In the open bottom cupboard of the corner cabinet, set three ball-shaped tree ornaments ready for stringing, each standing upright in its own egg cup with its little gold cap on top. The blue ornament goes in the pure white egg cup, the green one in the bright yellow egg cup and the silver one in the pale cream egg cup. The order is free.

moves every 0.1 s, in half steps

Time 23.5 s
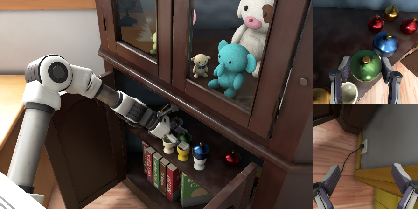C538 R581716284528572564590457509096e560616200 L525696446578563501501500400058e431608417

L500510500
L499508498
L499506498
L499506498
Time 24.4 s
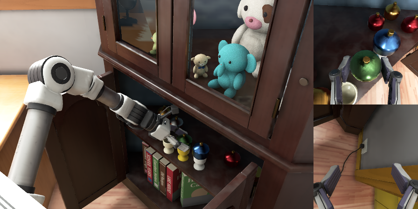C538 R581716284528572564590457509096e560616200 L525698445578563501501500400058e433609418

hold
hold
L497498500500500500511
hold
hold
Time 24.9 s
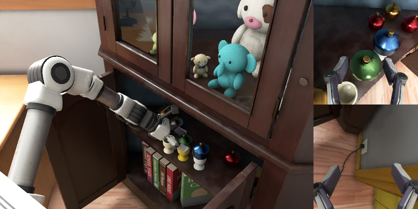C538 R581716284528572564590457509096e560616200 L525698446578563501501500400070e432609418

hold
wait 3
L490492500498500497500
L481484501494498495500
L477480502489496491500
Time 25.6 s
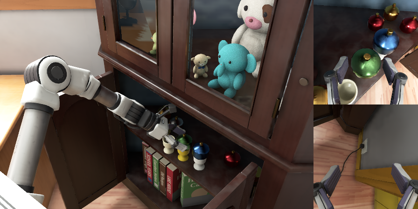C538 R581716284528572564590457509096e560616200 L524697446579562500501499400069e428610419

L479482505482496489500
L479482513478494487500
L479480523476492488500
L480480537479488491500
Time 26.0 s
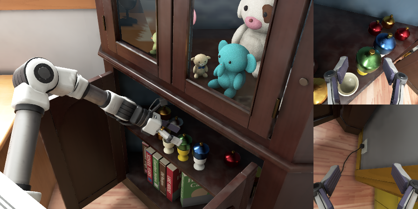C538 R581716284528571564590457509096e560616200 L520693448584555495504485401069e419614422

L484482549485484496500
L489488560496480501500
L495498568505478506500
L495516575511476512500
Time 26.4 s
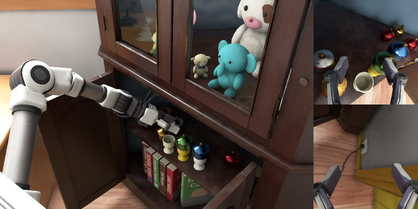C538 R581716284528571564590457509096e560616200 L517690459585553501516477404069e417616423

L497532577516478515500
L497536571516482515500
L500532557513486515500
L500520534510490510500
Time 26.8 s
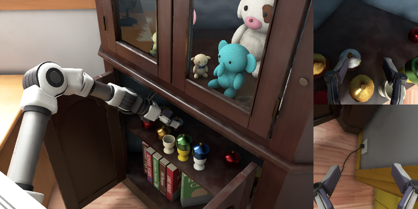C538 R581716284528572564590457509096e560616200 L516698476577561520532489406069e426618424

hold
hold
L499498498
L498500501
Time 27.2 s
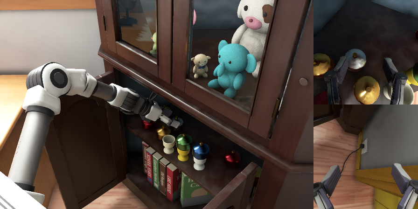C538 R581716284528572564590457509096e560616200 L516699478575562522534492406069e427618424

L500504510501498502500
L504508519502496503500
L507512522505494504500
L507516520506494505500
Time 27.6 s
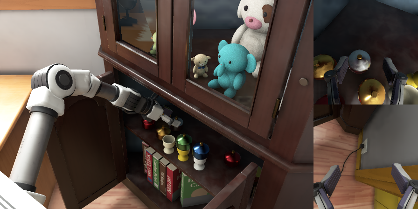C538 R581716284528572564590457509096e560616200 L517701481573563525537494407069e431620424

L507528517504496509500
L509540516504498512500
L511540512503498510500
L513532508502500506500
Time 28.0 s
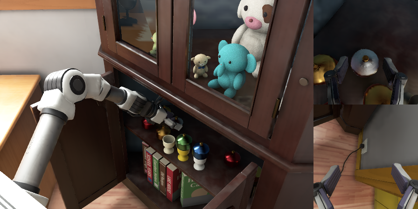C538 R581716284528572564590457509096e560616200 L519709485568568528539499408069e439623425

L509518506
hold
hold
hold
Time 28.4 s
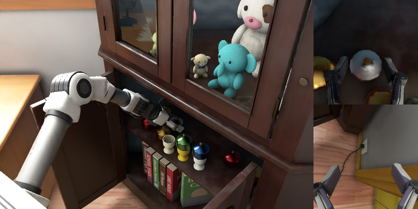C538 R581716284528572564590457509096e560616200 L521712485567568528538500408069e442625425

L499498498500500500485
hold
hold
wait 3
L499496498
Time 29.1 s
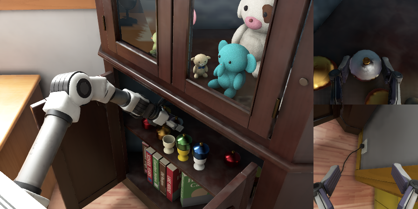C538 R581716284528572564590457509096e560616200 L521711485567568528538500408058e442625425

L500486497500500497500
L502472496500502493500
L502462493497506490500
L502460489495510486500
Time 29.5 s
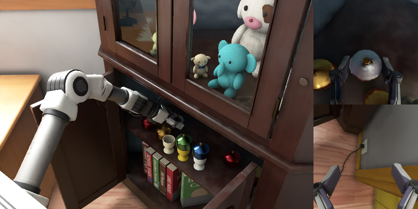C538 R581716284528572564590457509096e560616200 L521708485570566527537499407058e439623425

L500462480497512485500
L498460470497512485500
L492460451497516490500
L485464439498520494500
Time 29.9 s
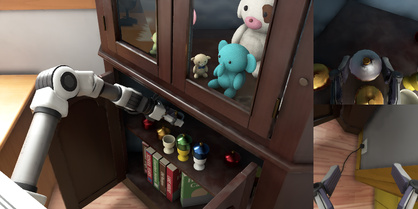C538 R581716284528572564590457509096e560616200 L521699478579559518527493404058e431620425

L480472435500520497500
L476480440501520502500
L473486446505522506500
L471492450507522510500
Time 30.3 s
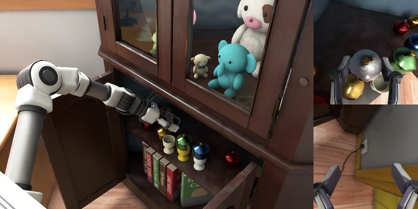C538 R581716284528571564590457509096e560616200 L516694465580559507513495401058e420616423

L477496455507520512500
L485498459505518514500
L491502467503514515500
L496506474503510510500
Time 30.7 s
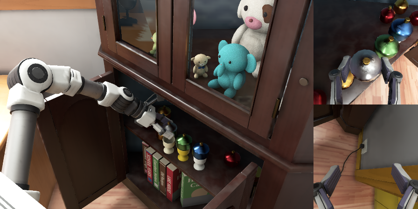C538 R581716284528571564590457509096e560616200 L512694457576565501502499400058e416614422

L498504484502506506500
hold
hold
hold
L498500501
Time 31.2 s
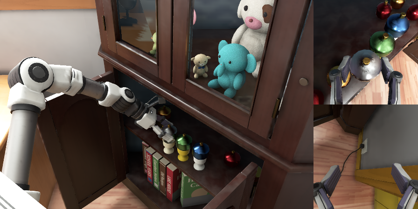C538 R581716284528572564590457509096e560616200 L512695455573568499498500400058e417613422

L498504501
L498508501
L499510498
L499510498
